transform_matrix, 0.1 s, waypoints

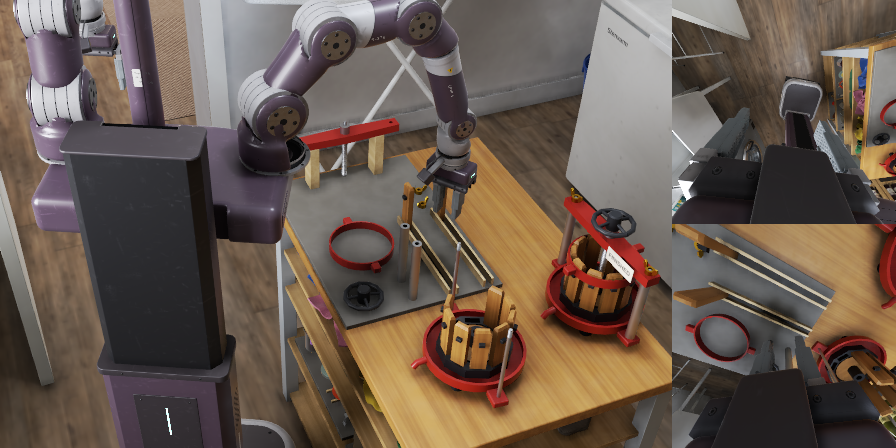R 231 -527 185, 0 0 -100, -47 -88 0, 32. L 346 225 386, 0 0 -100, 0 -100 0, 94. Base. Camera -1302 -405 1408, 77 6 -64, 8 -100 1
right matrix: 0.883 -0.470 0.004 0.231 -0.470 -0.883 -0.003 -0.527 0.005 0.001 -1.000 0.185; gripper: 0.032
left matrix: 1.000 0.000 -0.002 0.346 0.000 -1.000 0.001 0.225 -0.002 -0.001 -1.000 0.386; gripper: 0.094
base: 0.000 0.000 0.000

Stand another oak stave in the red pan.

right matrix: 0.948 -0.318 0.004 0.249 -0.318 -0.948 -0.001 -0.517 0.004 0.000 -1.000 0.183
left matrix: 1.000 0.000 -0.001 0.346 0.000 -1.000 -0.001 0.225 -0.001 0.001 -1.000 0.386
